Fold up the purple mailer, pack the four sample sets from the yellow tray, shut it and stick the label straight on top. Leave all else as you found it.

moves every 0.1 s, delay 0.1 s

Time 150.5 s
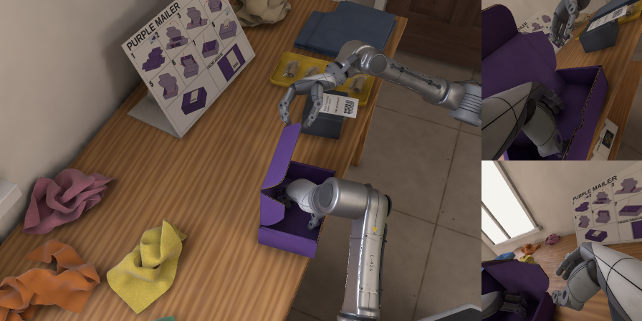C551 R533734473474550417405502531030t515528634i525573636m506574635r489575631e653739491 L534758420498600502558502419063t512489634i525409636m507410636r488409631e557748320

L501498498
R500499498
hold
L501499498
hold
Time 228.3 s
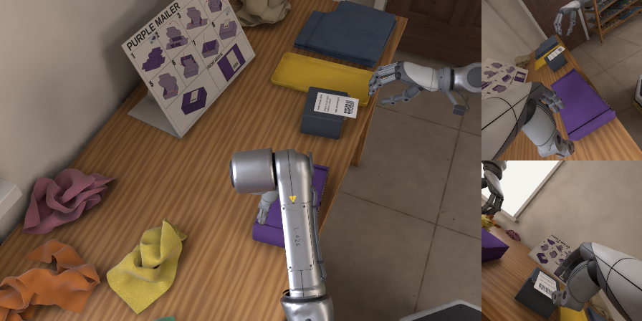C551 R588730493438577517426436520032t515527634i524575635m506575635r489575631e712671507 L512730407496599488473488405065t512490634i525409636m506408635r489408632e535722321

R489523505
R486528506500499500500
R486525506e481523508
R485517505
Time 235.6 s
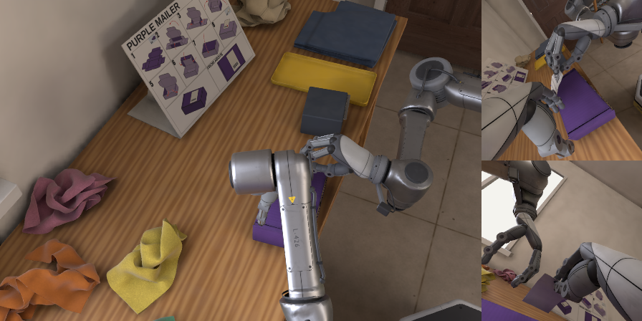C551 R533722430419553525453416527000t517543633i525554635m507556634r489551630e621718491 L512730406497599489473488405065t512490634i525409636m506408635r489408632e535722321

Rt496512496
Rt496512495
Rt496512495
R501500499t496512495
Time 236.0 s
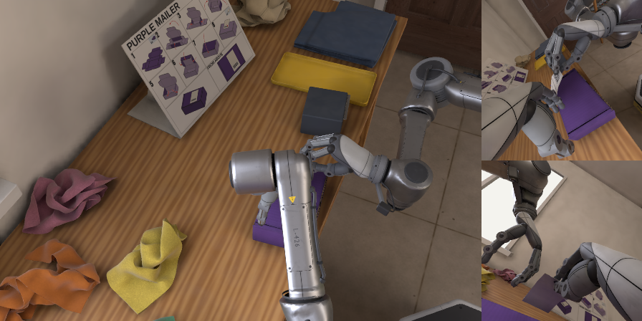C551 R533722431419553525453416527000t517543633i525554635m507557635r489552630e621718491 L512730406497599489473488405065t512490634i525409636m506408635r489408632e535722321

R502503500501499500500t496512496r500501500 L502499500
R502506500502498500500t496512496 L503499500
R503507500502498500500t496512496
R502508499t496512496 L503500499
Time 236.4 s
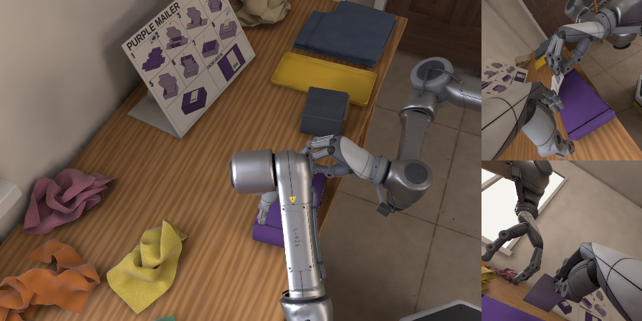C551 R533724431419553525453416526000t517543633i525554635m507556635r489553630e622719492 L512730406497599489473488405065t512490634i525409636m506408635r489408632e535722321

R502510499501499499500t496512496 L503500499500499500500
R503511499t496512495 L503499499
R506511499t496512495
R509511498t495512496e502507499 L503499500e498495497
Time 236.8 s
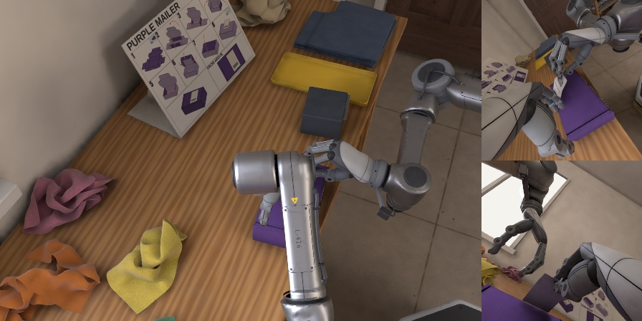C551 R534728430419553525452416524000t517543633i525554635m507557635r489553630e623721492 L513731406497599489474488404065t512490634i525409636m506408635r489408632e535722321

R510512497t495512496e502507499 L503499500e497493494
R510512496t495512496e503508498 L503499499e497494495
R509513497t495512495e504509498
R508513498t495512495e504509498 L506504508
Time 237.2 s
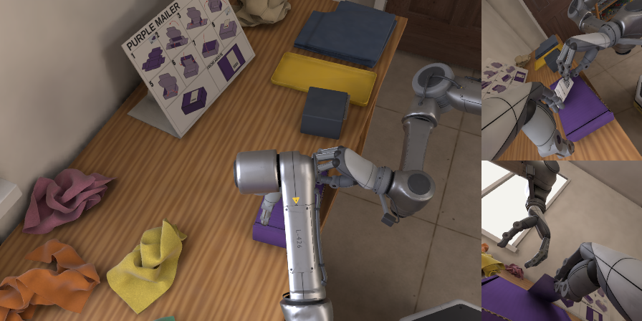C551 R537732429419553525452416524000t517543633i525554635m507557635r489553630e625724491 L514730406496599488474488404065t512490634i525409636m506408635r489408632e534720319

R507514498t495512496e504509498 L512510525
R507515498t495512496e504509498 L518515538
R506515499t495512496e504508498 L520517543
R505512499t495512495 L516520534
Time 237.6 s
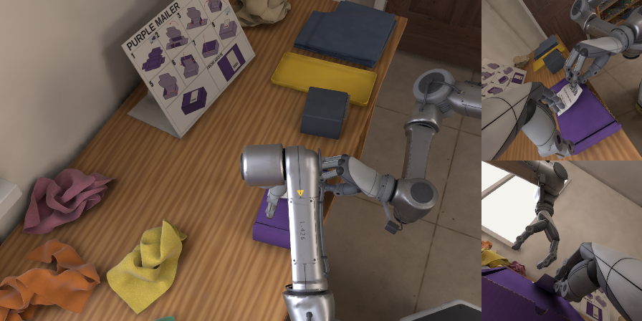C551 R540739428419553525452416524000t517543633i525554635m507557635r489553630e626728491 L518734415497599488473488404065t512490634i525409636m506408635r489408632e535722325

Rt495512495 L509523517
Rt495512495 L503522503
Rt495512496 L501516499
Rt495512496 L500513499
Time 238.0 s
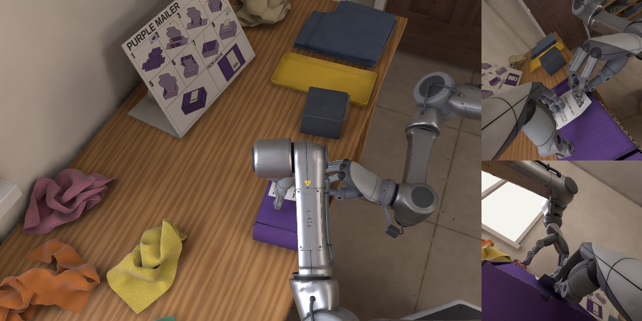C551 R541742428419553525452416524000t517543633i525554635m507556634r489554630e627729490 L522743424497599488474488404065t512490634i525409635m506408635r489408632e538726331

Rt495512496 L500516498
Rt495513495m500496499 L500517498i500497500
Rt494513495 Li500496501
Rt494513495i498492497r500498499
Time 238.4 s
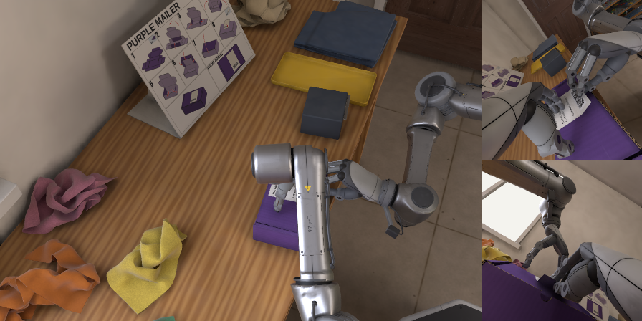C551 R541742428419553525452416523000t517542634i525554635m507556635r489555631e627729490 L522744424497600492473492404063t512490634i525411634m506410634r489408632e539728330

Rt494513495 Li500494501m500497501
Rt494514495 Lm500496502
Rt497507498i499496498m500498499r500499500 L500515497495499501500i500493502m500495502
R500497500t500501500i500500499m500501500r500501500 Li500492502
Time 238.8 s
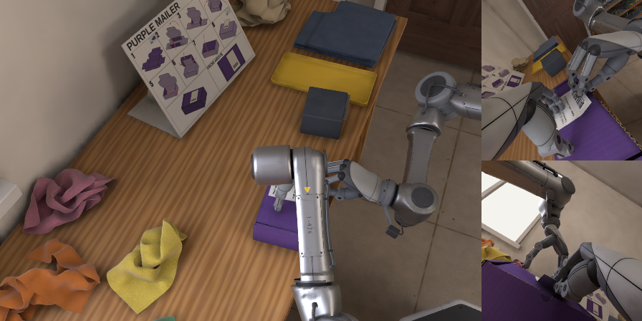C551 R541742428419553525452416524000t517542634i525553635m507556635r489554630e627729490 L522744424498600493473493404062t512490634i525412634m506411634r489408632e539728330

R499497500t500499500i500501500 Lm500495502
R499496500i500501500m500501500r500501500 Li500491501m500495501
R499497501t500499499i500501500m500501500r500502500
R499497501i500502500m500502500 Li500490500m500495501
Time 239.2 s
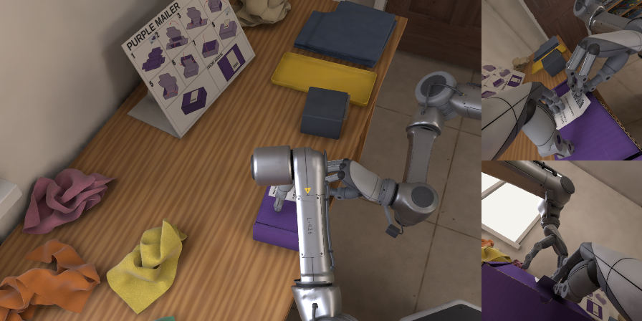C551 R541741428419553525452416524000t517539634i525554635m507557635r489556631e627729490 L522744424498600493474493404063t512490634i525411636m506409635r489408632e539728330

R499497501t499497499i500506500m500505500r500505500
R499497501t499493500i500510501m500509500r500510501 Li500490500m500495501
R501497500t500497500i500506501m500505500r500506501 Li500489500
R505499499t499495500i500506500m500505500r500506500 Lm501495501
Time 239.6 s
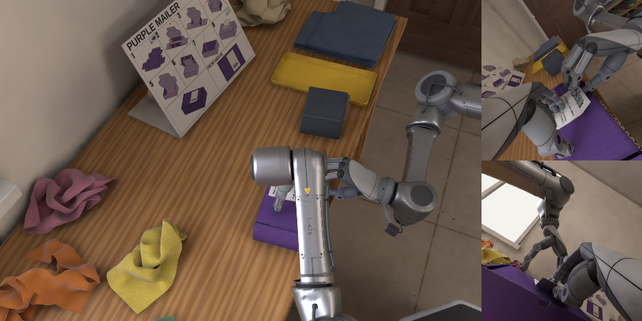C551 R540741428419553525452415523014t516533634i525563635m507564635r489564631e627729490 L522744424498600493474493404064t512490634i525410636m506409635r489408632e539728329

R509499499t499496500i500505500m500504500r500505500
R512499498 Li500488500m500495501
R514498497t500499499e501501500
R514498496i499501500e501501500
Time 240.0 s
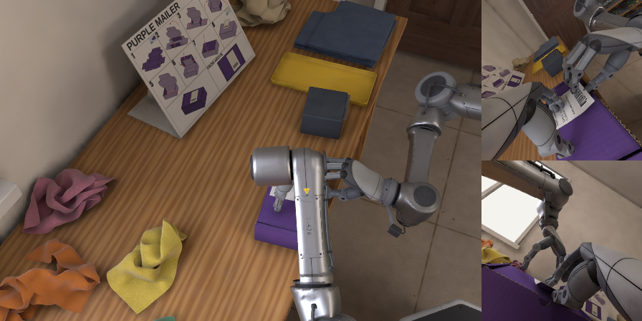C551 R543741428419553525452415524024t515528635i525568635m507568635r489569631e628730491 L522744424498600493473493404068t512490634i526405636m508407635r489408632e539728329

R514498495t500501499e501502500 Li498494500
R514498495t500502499e502503499 Li498499500m498497502
R514498494e502504499 Li498502500
R515497494t500501499e502503499 Li498503500m497497503
